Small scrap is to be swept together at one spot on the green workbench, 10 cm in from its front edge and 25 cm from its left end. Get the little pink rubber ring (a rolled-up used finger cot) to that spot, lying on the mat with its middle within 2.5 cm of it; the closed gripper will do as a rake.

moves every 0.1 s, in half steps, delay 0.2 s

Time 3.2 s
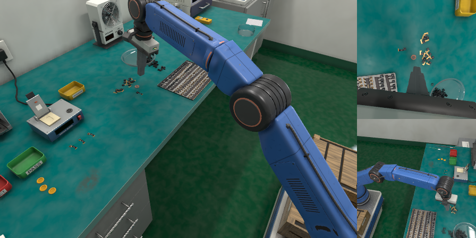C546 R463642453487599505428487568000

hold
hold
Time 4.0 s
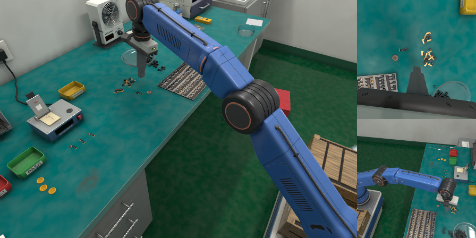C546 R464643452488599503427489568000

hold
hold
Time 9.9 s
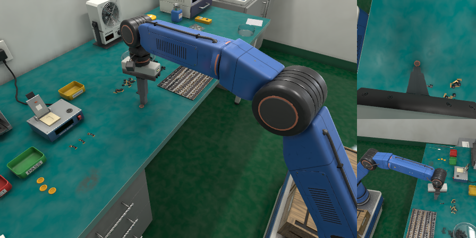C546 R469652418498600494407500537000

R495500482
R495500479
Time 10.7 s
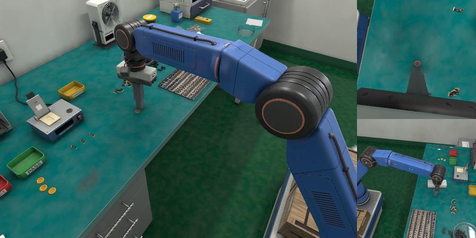C546 R466652410498600494407500537000

R495500482
R495500482
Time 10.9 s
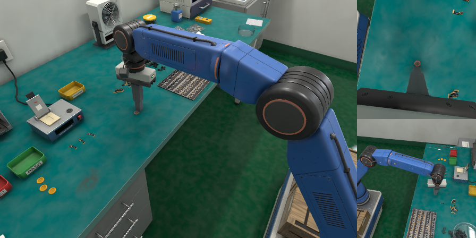C546 R465652409498600494407500537000

R495500482
R496500483
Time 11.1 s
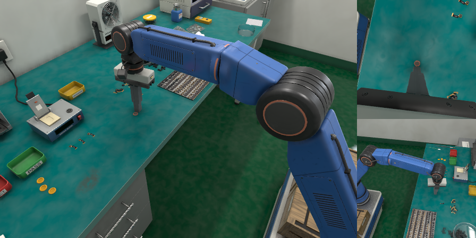C546 R465652407498600494407500537000

R496500483
R495500482
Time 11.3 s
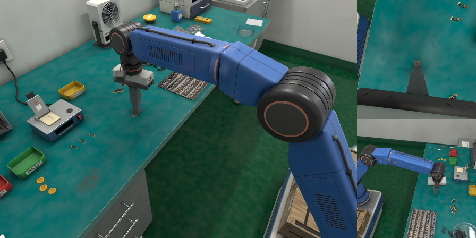C546 R464652405498600494407500537000

R496500486
R498500490
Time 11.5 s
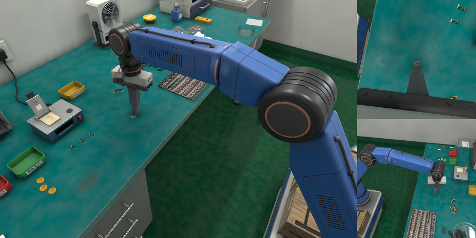C546 R463652403498600494407500537000

R500500494
hold
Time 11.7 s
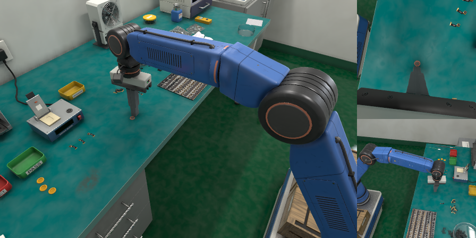C546 R463652402498600494407500537000

hold
R500500497
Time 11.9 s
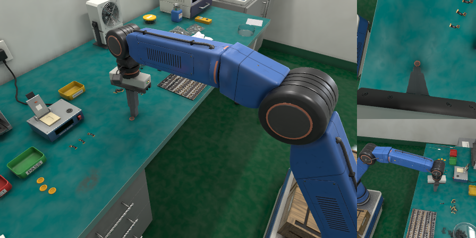C546 R463652401498600494407500537000

R498500493
R497500489
R496500486
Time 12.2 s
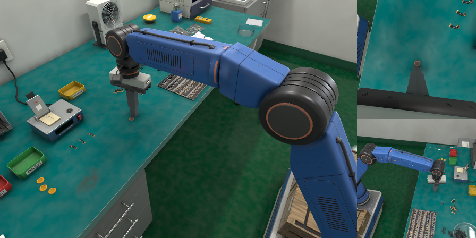C546 R462652401498600494407500537000

R495500482
R493500481
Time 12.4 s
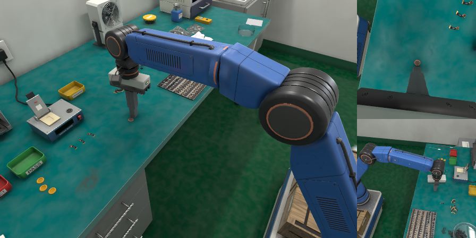C546 R462652400498600494407500537000

R495500482
R495500482
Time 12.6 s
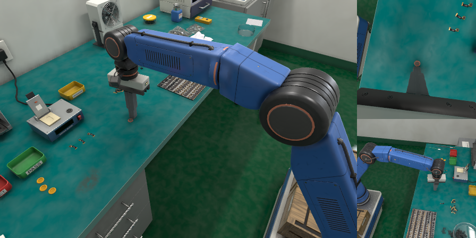C546 R461652398498600494407500537000

R495500482
R495500485
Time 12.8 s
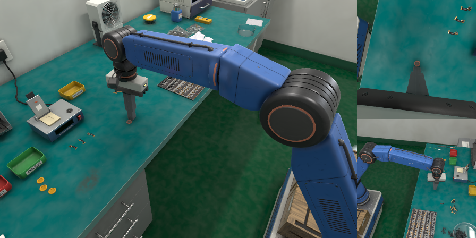C546 R460652396498600494407500537000

R495500485
R496500483
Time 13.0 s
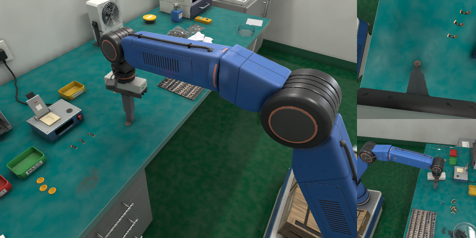C546 R460652394498600494407500537000

R495500482
R495500482
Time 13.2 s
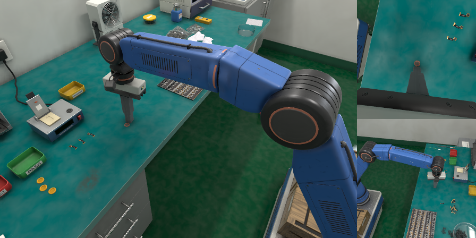C546 R459652392498600494407500537000

R496500483
R496500483
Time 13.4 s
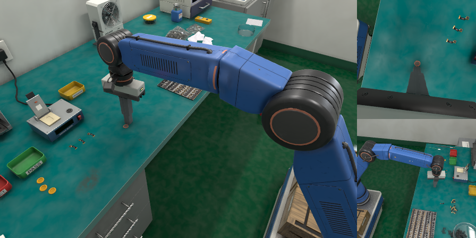C546 R458652391498600494407500537000

R495500485
R495500485
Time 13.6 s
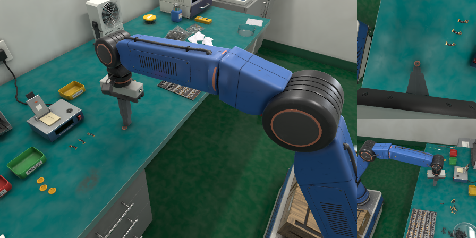C546 R458652389498600494407500537000

R496500483
R495500482
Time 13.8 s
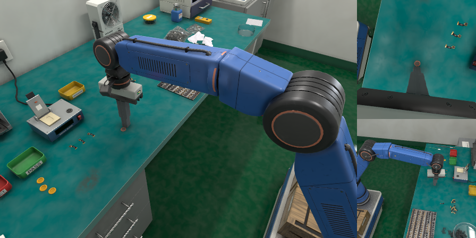C546 R457652387498600494407500537000

R495500482
R495500482
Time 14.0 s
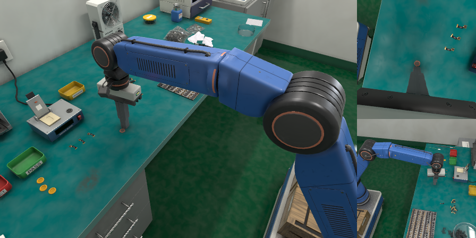C546 R456652385498600494407500537000

R496500483
R495500485
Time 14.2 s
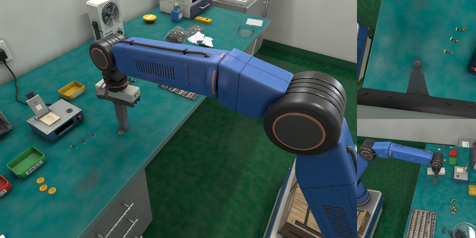C546 R455652383498600494407500537000

R495500485
R495500482
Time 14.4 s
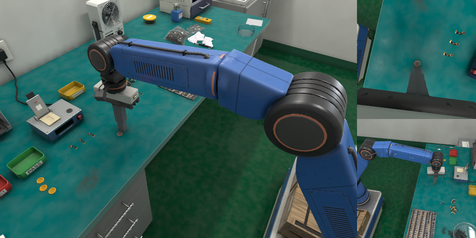C546 R455652382498600494407500537000

R493500481
R495500482
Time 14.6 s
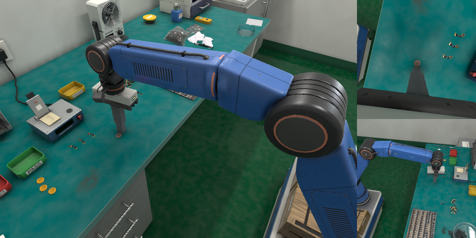C546 R454652380498600494407500537000

R496500483
R496500483
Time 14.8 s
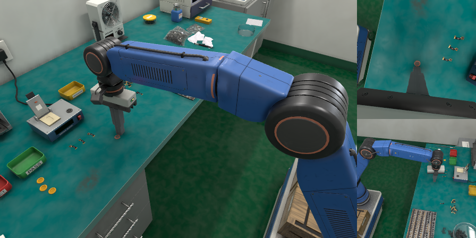C546 R453652378498600494407500537000

R493500483
R493500483
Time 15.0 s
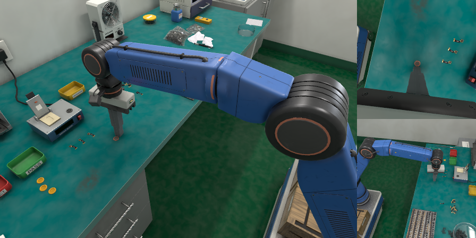C546 R453652376498600494407500537000

R496500483
R496500483
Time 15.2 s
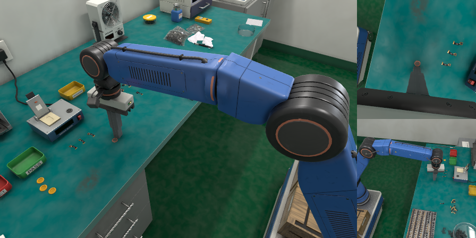C546 R452652374498600494407500537000

R495500482
R493500483
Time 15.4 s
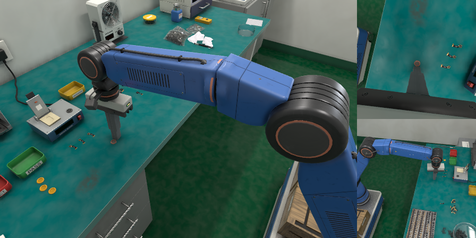C546 R451652373498600494407500537000

R496500483
R496500483
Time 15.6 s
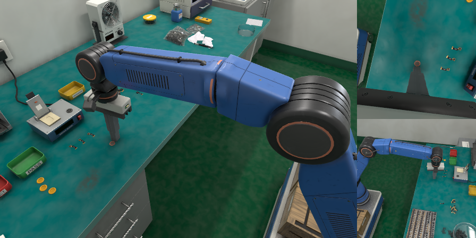C546 R450652371498600494407500537000

R496500483
R495500485
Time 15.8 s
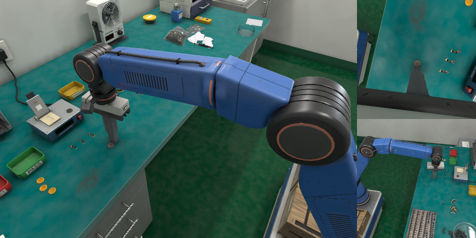C546 R450652369498600494407500537000

R493500483
R493500481
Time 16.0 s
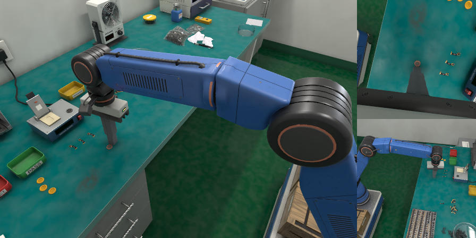C546 R449652368498600494407500537000

R496500486
R498500490
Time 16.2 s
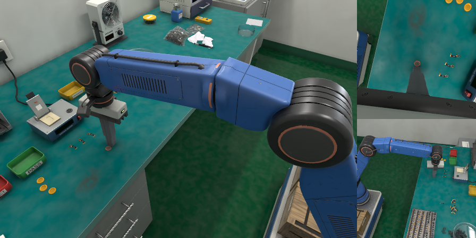C546 R448652365498600494407500537000

hold
hold
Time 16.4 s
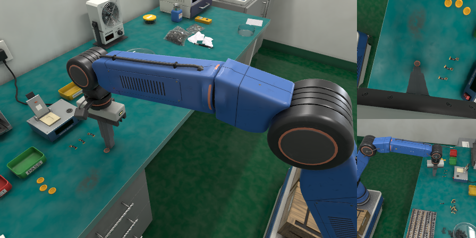C546 R448652364498600494407500537000

hold
R500500497500498500500
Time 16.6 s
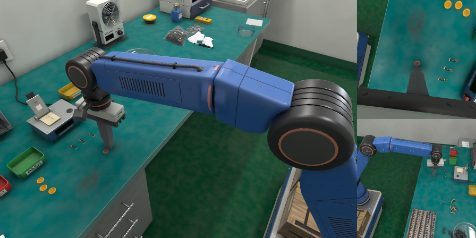C546 R447652364498600494407500537000

R498500493
R495500488499496501500
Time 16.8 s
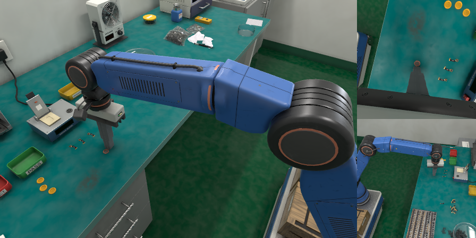C546 R447652364498600494407500537000

R498500487
R498500485500498500500
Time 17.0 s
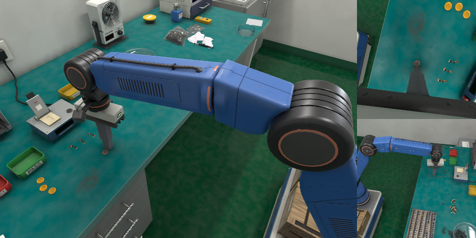C546 R447652362498600494407500536000

R496500483
R495500482
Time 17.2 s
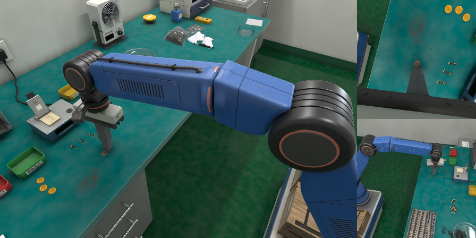C546 R446652361498600494406500535000

R496500483
R496500483
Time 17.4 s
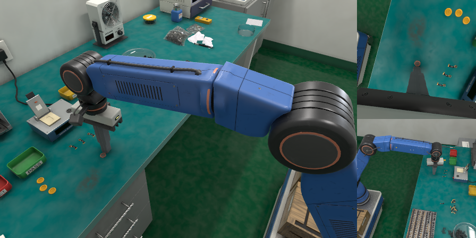C546 R446652359498600494406500535000

R495500485
R495500485
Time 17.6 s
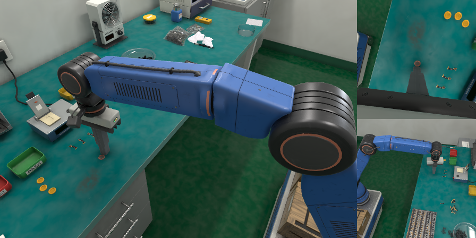C546 R445652357498600494406500535000

R496500483
R495500482
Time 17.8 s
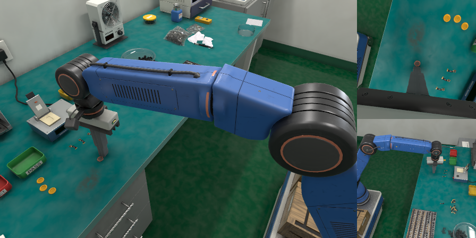C546 R444652355498600494406500535000

R495500479
R495500482
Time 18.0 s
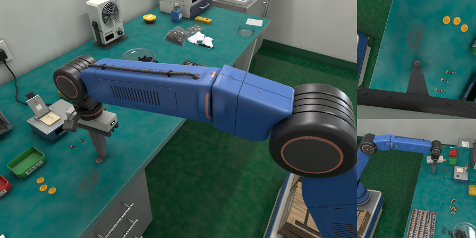C546 R444652354498600495406500535000

R496500483
R496500483
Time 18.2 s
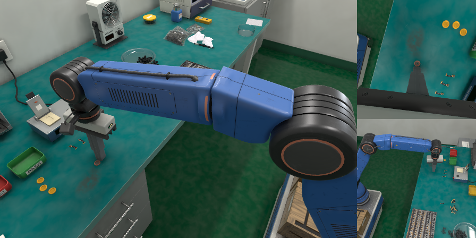C546 R443652352498600495406500535000

R496500483
R495500482
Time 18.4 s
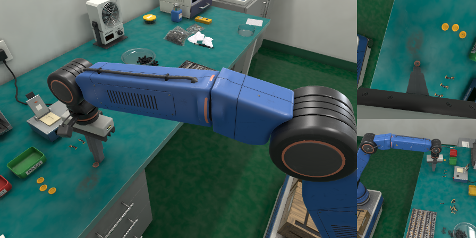C546 R442652350498600495406500535000

R496500483
R496500483
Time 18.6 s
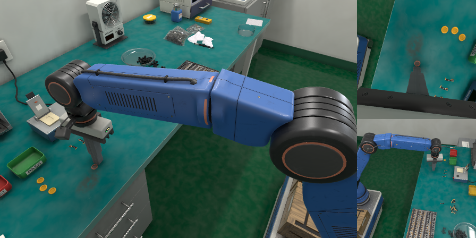C546 R442652348498600494406500535000

R495500485
R495500485
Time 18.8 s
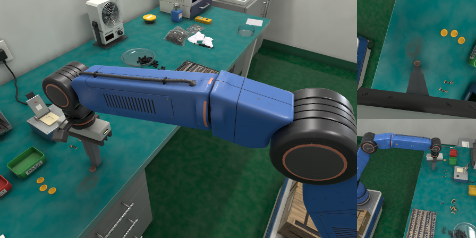C546 R441652346498600494406500535000

R496500483
R495500482
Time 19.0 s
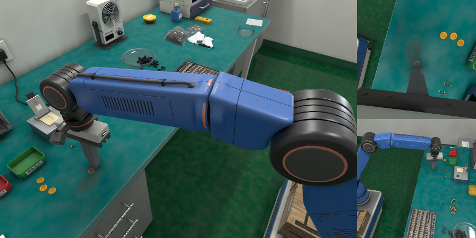C546 R440652345498600494406500535000

R495500482
R496500483
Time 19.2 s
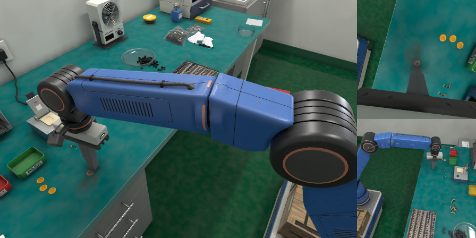C546 R440652343498600494406500535000

R496500483
R496500483
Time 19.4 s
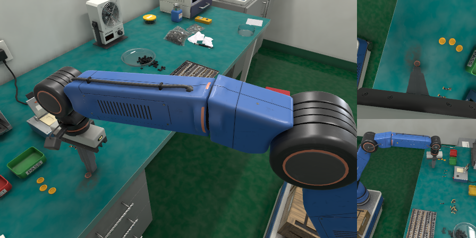C546 R439652341498600494406500535000

R495500485
R495500485
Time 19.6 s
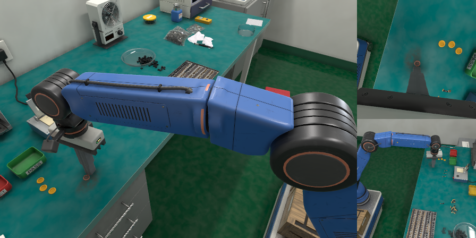C546 R438652339498600494406500535000

R496500483
R496500483
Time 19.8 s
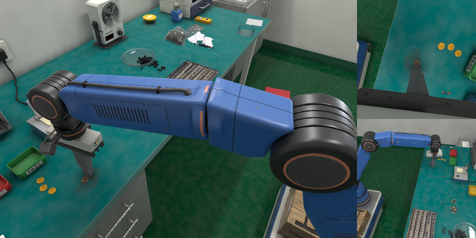C546 R438652337498600494406500535000

R496500483
R496500483
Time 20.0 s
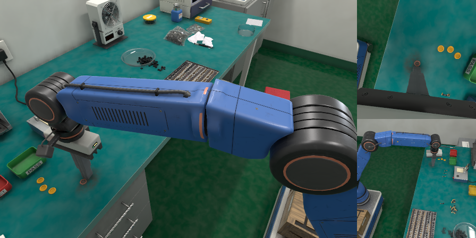C546 R437652335498600494406500535000

R495500482
R495500485
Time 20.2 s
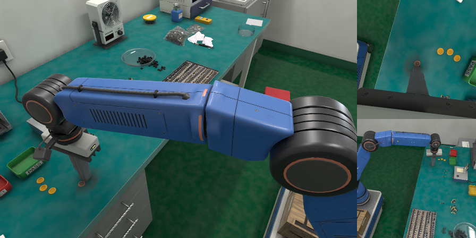C546 R436652334498600494406500535000

R495500482
R495500482
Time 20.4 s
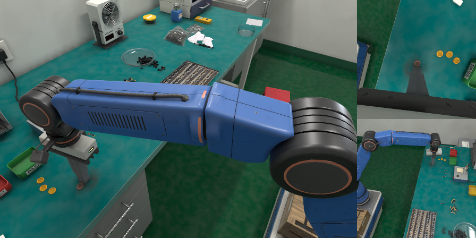C546 R436652332498600495406500535000

R495500482
R495500485
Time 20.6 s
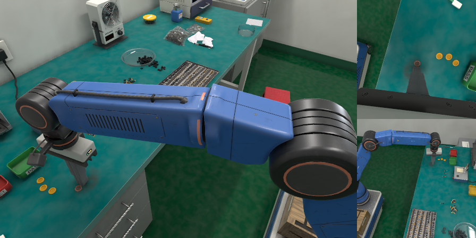C546 R435652330498600494406500535000

R496500483
R498500487
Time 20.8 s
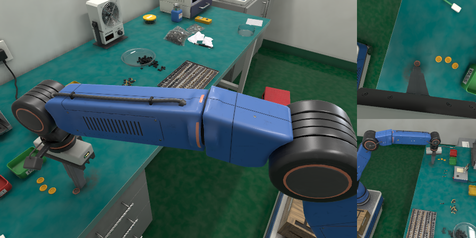C546 R434652328498600494406500535000

R500500492
R500500494
